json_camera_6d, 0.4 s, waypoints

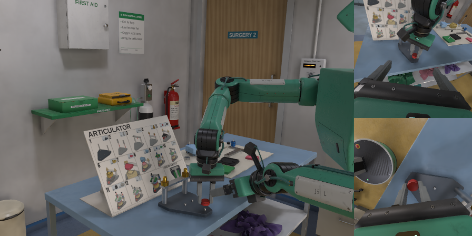R 96 274 1066, -2 98 21, -100 -1 -7, 28. L 158 205 911, -43 32 84, 88 -7 47, 110. Base. Camera 540, 3 -98 -21
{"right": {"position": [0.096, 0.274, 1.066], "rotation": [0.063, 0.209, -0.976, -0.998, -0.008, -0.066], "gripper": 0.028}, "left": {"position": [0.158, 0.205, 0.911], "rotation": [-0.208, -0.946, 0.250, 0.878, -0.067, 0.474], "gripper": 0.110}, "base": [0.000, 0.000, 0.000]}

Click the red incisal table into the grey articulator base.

{"right": {"position": [0.094, 0.293, 1.071], "rotation": [0.064, 0.193, -0.979, -0.998, -0.009, -0.067], "gripper": 0.000}, "left": {"position": [0.158, 0.205, 0.911], "rotation": [-0.208, -0.946, 0.250, 0.878, -0.068, 0.474], "gripper": 0.110}, "base": [0.000, 0.000, 0.000]}
